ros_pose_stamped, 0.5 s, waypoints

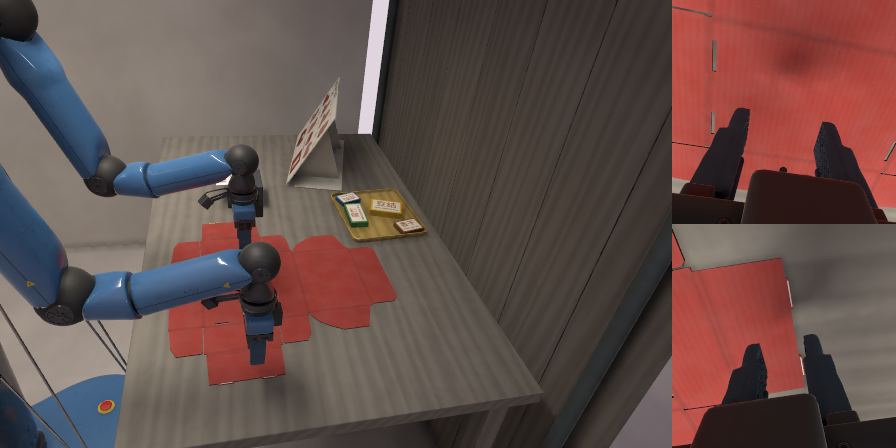R 502 -228 74, -4 -1 -100, 0 -100 1, 32. L 510 95 111, 0 0 -100, -1 -100 0, 53. Base. Camera 431 -904 843, 25 79 -56, 97 -25 8
right_pose: {position: {x: 0.5022, y: -0.2283, z: 0.0742}, orientation: {x: 1.000, y: 0.000, z: -0.018, w: 0.004}}
right_gripper: {position: 0.0316}
left_pose: {position: {x: 0.5104, y: 0.0948, z: 0.1113}, orientation: {x: 1.000, y: -0.003, z: -0.002, w: 0.000}}
left_gripper: {position: 0.0530}
base: {forward: 0.0000, left: 0.0000, turn_left: 0.000}

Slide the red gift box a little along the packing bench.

right_pose: {position: {x: 0.4910, y: -0.0706, z: 0.0592}, orientation: {x: 1.000, y: 0.000, z: 0.000, w: 0.000}}
right_gripper: {position: 0.0000}
left_pose: {position: {x: 0.4908, y: 0.1390, z: 0.0653}, orientation: {x: 1.000, y: 0.000, z: 0.000, w: 0.000}}
left_gripper: {position: 0.0000}
base: {forward: -0.0006, left: 0.0003, turn_left: 0.000}
